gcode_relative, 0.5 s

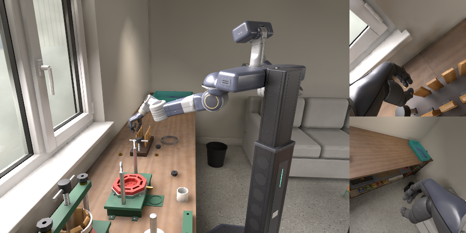R 397 -378 404, 0 0 -100, 99 -17 0, 16, tips 15 31 124, 23 63 126, 6 62 126, -10 40 66, -22 39 59. L 691 321 146, -1 -1 -100, -64 -76 1, 9, tips 16 -38 122, 23 -62 124, 6 -62 124, -10 -40 65, -21 -39 58. Base. Camera -668 986 735, 77 -56 -31, -59 -81 1

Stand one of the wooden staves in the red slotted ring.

T1 G91 G1 X0.0 Y0.0 Z0.0 A0.0 B0.0 C0.0 S15.7
T2 G91 G1 X8.9 Y-6.9 Z-6.3 A0.4 B-0.2 C-0.9 S21.8
T2 M100 (thumb) -0.3 3.5 0.5
T2 M100 (index) 0.6 -1.2 0.6
T2 M100 (middle) -0.4 -1.8 0.5
